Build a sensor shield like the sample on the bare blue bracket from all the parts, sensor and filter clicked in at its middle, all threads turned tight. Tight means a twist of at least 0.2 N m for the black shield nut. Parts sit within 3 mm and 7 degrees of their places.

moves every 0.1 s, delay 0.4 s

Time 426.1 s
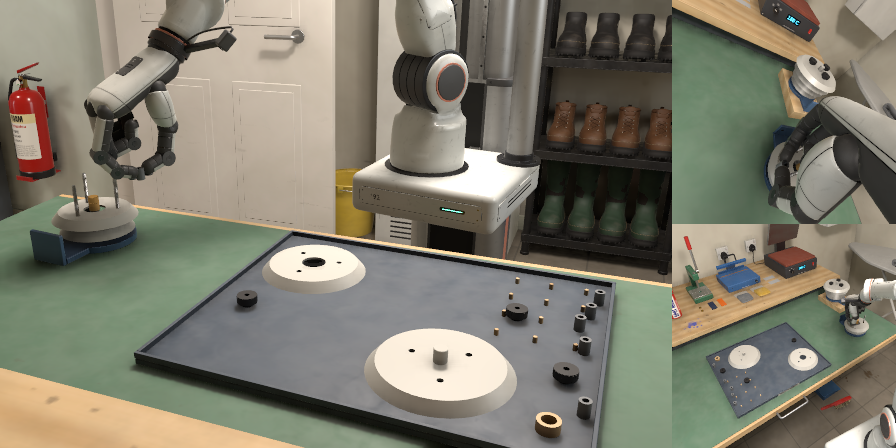C521 R416585512502600500419501442000t524549654i526578657m509563591r486560582l469559574e520478584

R477497513501504501500
R490499506
R498499501
hold
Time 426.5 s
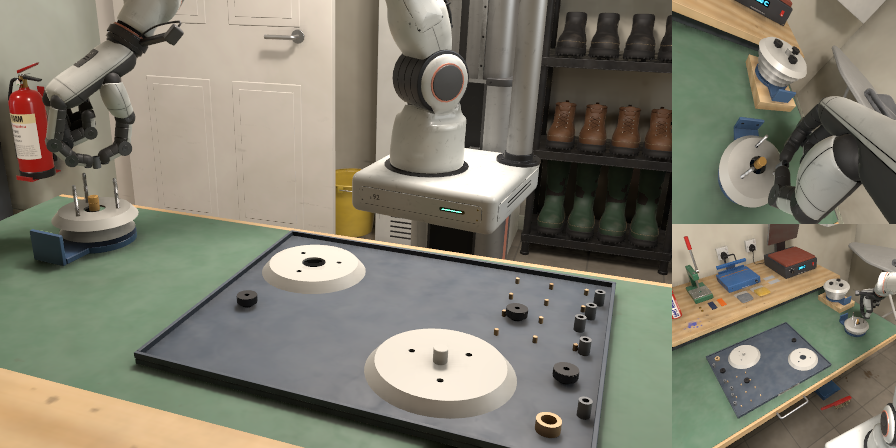C521 R398584522502600500414501449000t524549654i526578657m509563591r486560582l469559574e511481583

hold
hold
hold
R502499500
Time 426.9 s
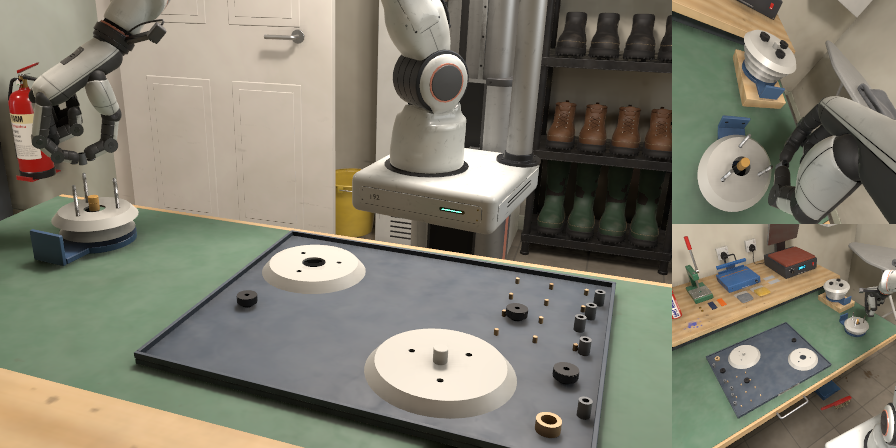C521 R395584523501600500413501451000t524549654i526578657m509563591r486560582l469559574e509482583

hold
hold
R501499500
hold
hold
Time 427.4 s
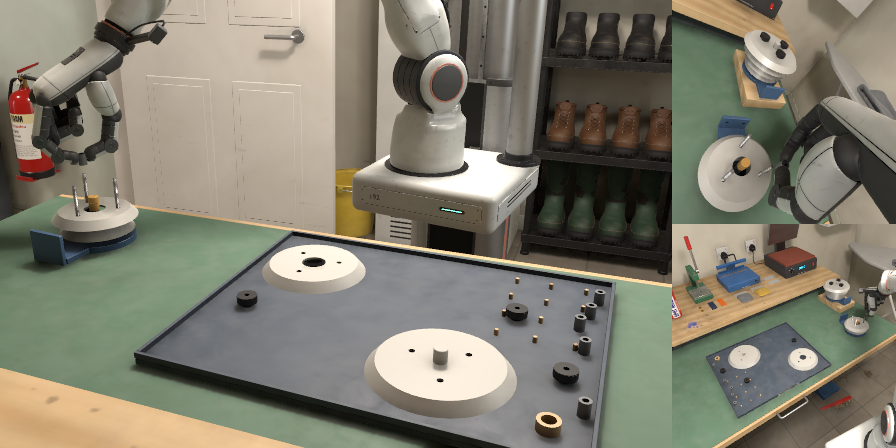C521 R396584523501600501413501451000t524549654i526578657m509563591r486560582l469559574e510482583

R501500500499500501500
R501502498499500502500
R502503498499500503500
R502503497498500503500
R502503498
R501503500
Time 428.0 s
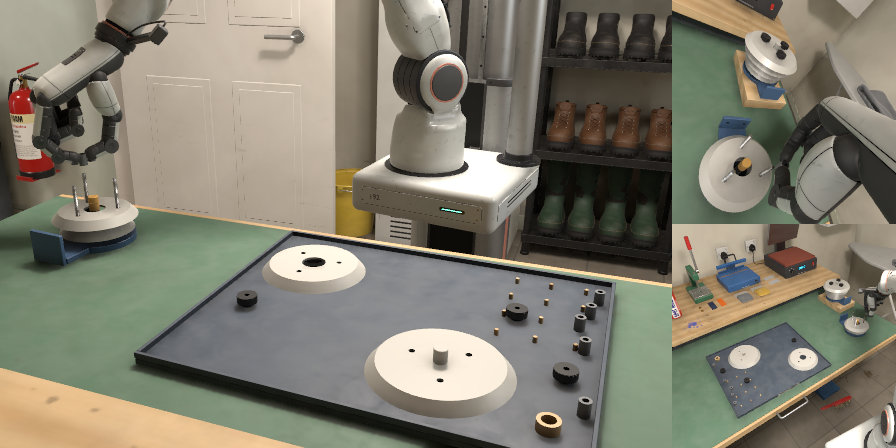C521 R396584523500600500413500451000t524549654i526578657m509563591r486560582l469559574e510482583

R500503500
R500504501
R501504501
R501504501
